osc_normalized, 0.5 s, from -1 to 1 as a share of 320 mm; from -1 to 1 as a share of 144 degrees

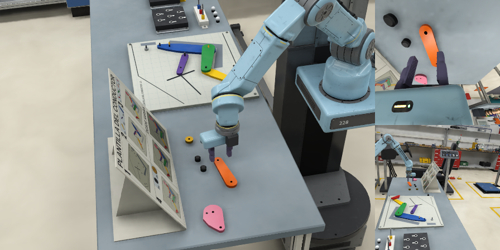R 290 -458 58, 1 0 -100, -19 98 -1, 42. Base. Camera 1344 -707 1061, -76 10 -64, 17 98 -5

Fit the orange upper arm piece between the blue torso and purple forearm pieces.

[0.050, 0.012, -0.101, -0.001, 0.001, 0.000, -0.17, 0.000, 0.000, 0.000]
